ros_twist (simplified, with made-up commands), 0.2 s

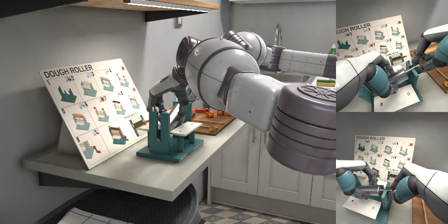R 700 153 1004, 1 50 -87, 100 0 1, 0, tips 21 48 153, 25 67 155, 9 55 92. L 700 253 980, 0 -37 -93, -100 0 0, 33, tips 22 -31 153, 31 -84 155, 5 -85 154. Base. Camera 235 1229 1249, 43 -87 -23, -90 -44 0

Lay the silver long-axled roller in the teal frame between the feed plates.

right_twist: {linear: {x: 0.000, y: 0.000, z: 0.000}, angular: {x: 0.00, y: 0.00, z: 0.00}}
right_gripper: {position: 0.000}
right_thumb: {thumb_x: 0.000, thumb_y: 0.007, thumb_z: -0.002}
right_index: {index_x: 0.000, index_y: -0.008, index_z: -0.003}
right_middle: {middle_x: 0.000, middle_y: -0.003, middle_z: -0.008}
left_twist: {linear: {x: -0.002, y: -0.001, z: -0.002}, angular: {x: 0.00, y: 0.00, z: 0.00}}
left_gripper: {position: 0.020}
left_thumb: {thumb_x: -0.015, thumb_y: 0.130, thumb_z: 0.045}
left_index: {index_x: 0.004, index_y: -0.085, index_z: 0.028}
left_middle: {middle_x: -0.003, middle_y: -0.047, middle_z: 0.016}
cmd_vel: {linear: {x: 0.000, y: 0.000}, angular: {z: 0.00}}
